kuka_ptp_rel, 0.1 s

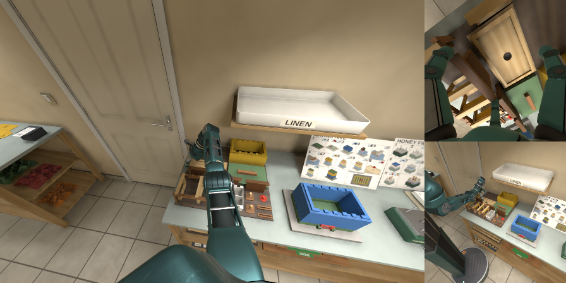R joints -60 58 44 37 -102 78, 328 540 1006, 12 13 -98, 96 -25 9, 148, tips 0 -83 152, 75 43 151, -69 40 153. Torso joints 739. Base. Head 55 42. Camera 78 69 1641, 43 61 -67, 82 -57 0

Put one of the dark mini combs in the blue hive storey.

PTP_REL {A1 -0.02, A2 0.06, A3 1.05, A4 0.12, A5 -0.57, A6 1.08}
GRIP(135.0)
